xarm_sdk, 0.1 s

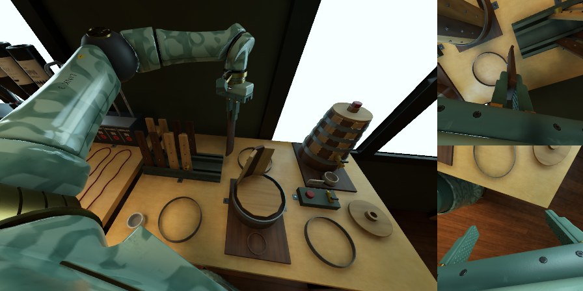R 373 -357 289, 1 0 -100, 81 -59 1, 110. L 553 211 299, -6 -4 -100, 21 98 -5, 10. Base. Head 29 45. Camera 146 40 594, 62 34 -71, 49 -87 0
right.set_servo_cartesian([373.4, -357.3, 289.2, 179.4, -0.2, 53.9])
right.set_gripper_position(850)
left.set_servo_cartesian([553.0, 210.6, 299.1, -177.2, -2.7, 167.7])
left.set_gripper_position(77)
base.move(0.0, 0.0, 0.0)
head.move(29.0, 45.2)

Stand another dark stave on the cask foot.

right.set_servo_cartesian([373.4, -357.6, 289.1, 179.4, -0.3, 53.9])
left.set_servo_cartesian([557.1, 158.5, 313.7, -178.1, -1.6, 188.8])
left.set_gripper_position(0)
base.move(0.1, 0.0, 0.0)
